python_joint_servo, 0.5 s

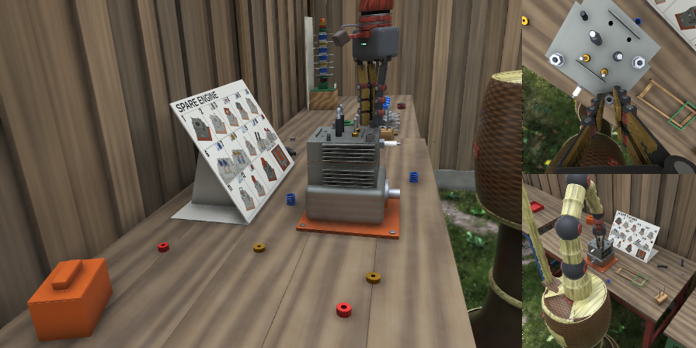R joints -27 5 38 104 0 34 167, 446 217 203, -1 0 -100, 65 -76 0, 15. Torso joints 271. Base. Camera 405 1088 381, 31 -89 -33, -95 -31 -7
arm.servo_j([-0.478, 0.084, 0.657, 1.807, 0.003, 0.595, 2.911])
arm.gripper.move(0.015)
torso.move(0.271)
base.move(0.000, 0.000, 0.000)

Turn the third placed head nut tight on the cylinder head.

arm.servo_j([-0.479, 0.084, 0.658, 1.808, 0.002, 0.594, 2.895])
arm.gripper.move(0.030)
